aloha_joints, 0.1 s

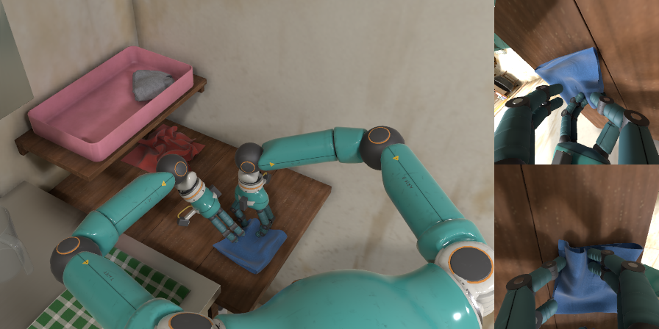R joints 109 29 -96 74 -78 73 22, 515 -4 838, -5 -3 -100, -73 -68 6, 31, tips 0 -24 144, 12 23 146, -12 25 146. L joints 80 51 -59 88 -70 73 57, 485 56 879, -23 -55 -80, 94 8 -32, 40, tips 0 29 146, 12 -28 147, -12 -28 147. Torso joints 443. Base. Camera -289 255 1848, 70 -21 -68, -27 -96 2
[1.396, 0.891, -1.035, 1.530, -1.223, 1.280, 0.988, 0.32, 0.000, 0.029, 0.146, 0.012, -0.028, 0.147, -0.012, -0.028, 0.147, 1.907, 0.510, -1.676, 1.298, -1.354, 1.277, 0.380, 0.25, 0.000, -0.024, 0.144, 0.012, 0.023, 0.146, -0.012, 0.025, 0.146, 0.443, 0.000, 0.000, 0.000]

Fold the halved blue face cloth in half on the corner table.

[1.398, 0.891, -1.034, 1.529, -1.222, 1.281, 0.988, 0.32, 0.000, 0.029, 0.145, 0.012, -0.028, 0.147, -0.012, -0.028, 0.147, 1.903, 0.518, -1.680, 1.313, -1.358, 1.273, 0.386, 0.34, 0.000, -0.030, 0.146, 0.012, 0.030, 0.147, -0.012, 0.029, 0.147, 0.442, 0.000, 0.000, 0.000]
